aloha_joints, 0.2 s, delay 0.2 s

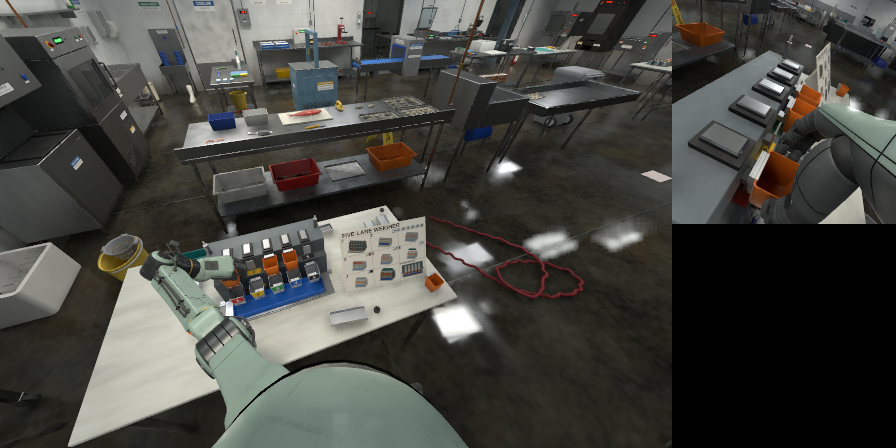R joints -54 43 53 -39 -102 120, 579 443 234, 24 11 -97, 39 -92 -1, 59, tips 19 16 149, 31 95 150, 8 95 150, -13 48 77. Torso joints 772. Base. Head 3 45. Camera 111 4 995, 71 3 -71, 5 -100 0
[-0.944, 0.749, 0.922, -0.684, -1.782, 2.096, 0.52, 0.019, 0.016, 0.149, 0.031, 0.095, 0.150, 0.008, 0.095, 0.150, -0.013, 0.048, 0.077, 0.772, 0.000, 0.000, 0.000, 0.048, 0.787]

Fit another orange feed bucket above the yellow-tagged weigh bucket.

[-0.945, 0.745, 0.974, -0.692, -1.815, 2.058, 0.51, 0.019, 0.016, 0.149, 0.031, 0.095, 0.150, 0.008, 0.095, 0.150, -0.013, 0.048, 0.080, 0.772, 0.000, 0.000, 0.001, 0.046, 0.787]
